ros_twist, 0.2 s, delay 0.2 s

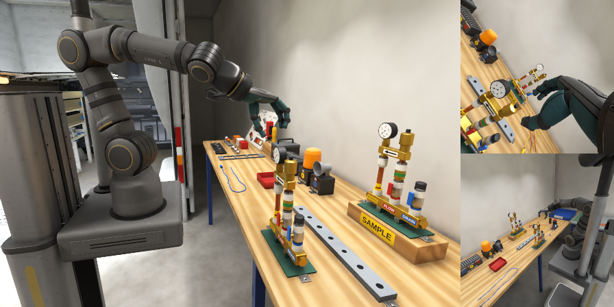R 407 -105 353, 33 -10 -94, 93 19 30, 46, tips 13 10 104, 20 69 106, 6 69 105. Base. Camera 188 -637 447, 20 94 -27, 98 -21 -1

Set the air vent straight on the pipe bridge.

finished: true
